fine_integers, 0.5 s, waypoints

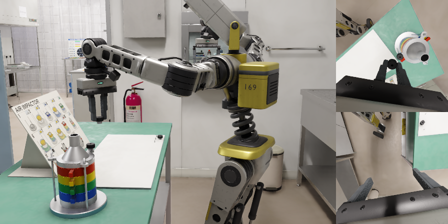R 329 -330 372, 0 0 -100, 79 61 0, 110. L 253 545 258, 0 -1 -100, 34 94 -1, 24. Base. Camera -503 1298 496, 54 -82 -21, -84 -55 -1
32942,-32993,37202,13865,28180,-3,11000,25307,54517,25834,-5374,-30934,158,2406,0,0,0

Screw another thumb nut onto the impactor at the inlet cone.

32964,-32986,37206,13865,28179,-12,11000,20147,66705,25135,3701,-31100,-4,1386,21,1,-3
